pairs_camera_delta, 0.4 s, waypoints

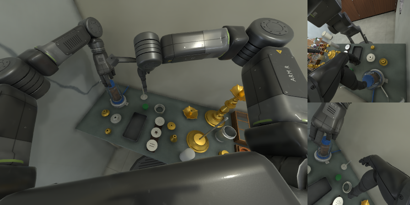R -46 -104 489, 0 57 82, -15 -81 57, 96, tips 15 -12 123, 21 106 124, 4 106 125, -13 107 122, -28 104 102. L -259 -127 558, -13 41 90, -39 -86 34, 63, tips 15 -9 125, 24 -87 126, 6 -89 125, -10 -40 65, -21 -39 59. Base. Head -8 55. Camera 644, 0 -57 -82

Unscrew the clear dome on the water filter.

R: position x=+0 y=+0 z=+0 rotation rx=-0.1 ry=+0.2 rz=-0.1 | L: position x=-5 y=-16 z=+30 rotation rx=+1.4 ry=+8.8 rz=+8.9 grip=+8 thumb thumb_x=+0 thumb_y=+6 thumb_z=-1 index index_x=+0 index_y=-3 index_z=+0 middle middle_x=+0 middle_y=-2 middle_z=+0 ring ring_x=+0 ring_y=+0 ring_z=+1 little little_x=+1 little_y=+0 little_z=+1 | base forward=+0 left=+0 turn_left=+0.0 | head pan=+0.1 tilt=+0.0
